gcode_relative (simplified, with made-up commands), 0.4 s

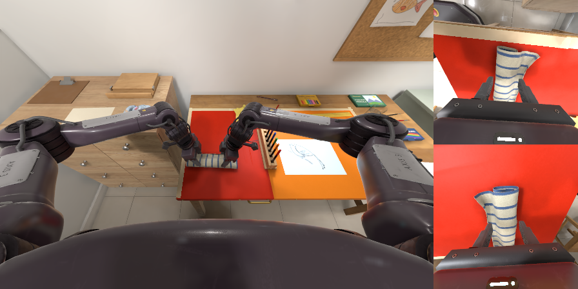R 452 -32 803, -1 27 -96, -100 0 1, 58. L 457 87 802, -1 -27 -96, 100 0 -1, 55. Base. Head 0 56. Camera 127 1 1409, 56 0 -83, 0 -100 0

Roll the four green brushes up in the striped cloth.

T1 G91 G1 X-2.0 Y-0.5 Z-2.0 A-0.1 B-0.5 C0.5 S58.4
T2 G91 G1 X-2.2 Y0.3 Z-2.3 A0.0 B-0.5 C0.0 S55.1
